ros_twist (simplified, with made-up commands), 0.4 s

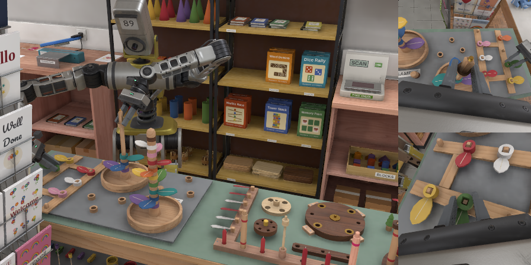R 415 -321 907, -8 72 -69, 99 10 0, 30. L 467 -30 1125, 57 -45 -68, -62 -79 0, 26. Base. Camera 2018 258 1800, -91 0 -42, 0 100 0

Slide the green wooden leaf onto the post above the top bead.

right_twist: {linear: {x: -0.001, y: 0.031, z: 0.088}, angular: {x: -0.01, y: 0.00, z: -0.29}}
right_gripper: {position: 0.000}
left_twist: {linear: {x: 0.000, y: -0.001, z: -0.185}, angular: {x: 0.00, y: 0.00, z: 0.00}}
left_gripper: {position: 0.000}
cmd_vel: {linear: {x: 0.000, y: 0.000}, angular: {z: 0.000}}
